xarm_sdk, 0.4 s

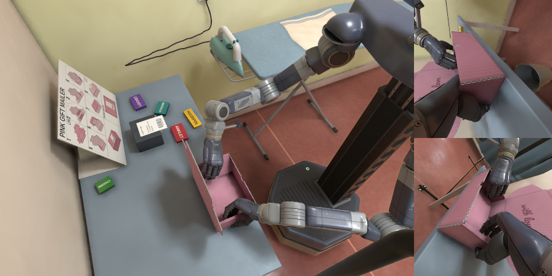R 604 -117 42, 39 -5 -92, 13 99 0, 34, tips 14 23 123, 21 70 124, 4 74 125, -12 73 122, -27 75 109. L 605 96 21, 71 8 -70, -5 100 7, 4, tips 15 -35 124, 18 -53 125, 4 -54 125, -12 -54 121, -28 -52 109. Base. Camera 773 357 954, -20 -55 -81, -92 38 -3
right.set_servo_cartesian([604.3, -116.9, 41.6, -179.9, 23.1, 172.8])
right.set_gripper_position(300)
right.move_thumb(13.8, 22.9, 123.5)
right.move_index(20.5, 70.0, 124.4)
right.move_middle(4.1, 73.7, 124.7)
right.move_ring(-12.4, 73.5, 121.7)
right.move_little(-27.5, 75.5, 109.5)
left.set_servo_cartesian([605.1, 95.5, 21.0, 174.6, 45.3, 179.2])
left.set_gripper_position(31)
left.move_thumb(14.9, -34.9, 123.7)
left.move_index(17.8, -53.2, 124.5)
left.move_middle(3.9, -53.8, 124.5)
left.move_ring(-12.4, -53.9, 120.9)
left.move_little(-28.4, -52.0, 109.4)
base.move(0.0, 0.0, 0.0)

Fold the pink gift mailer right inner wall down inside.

right.set_servo_cartesian([606.3, -118.3, 25.7, -173.0, 17.4, 176.5])
right.set_gripper_position(79)
right.move_thumb(17.2, 45.9, 118.0)
right.move_index(20.5, 59.7, 122.8)
right.move_middle(4.1, 65.7, 123.4)
right.move_ring(-12.4, 66.5, 121.7)
right.move_little(-27.5, 68.9, 109.5)
left.set_servo_cartesian([605.7, 95.2, 13.5, 174.8, 46.2, 179.2])
left.set_gripper_position(0)
left.move_thumb(17.2, -68.2, 106.8)
left.move_index(19.8, -35.3, 116.3)
left.move_middle(4.5, -46.0, 120.7)
left.move_ring(-12.1, -51.7, 120.0)
left.move_little(-28.3, -50.4, 108.7)
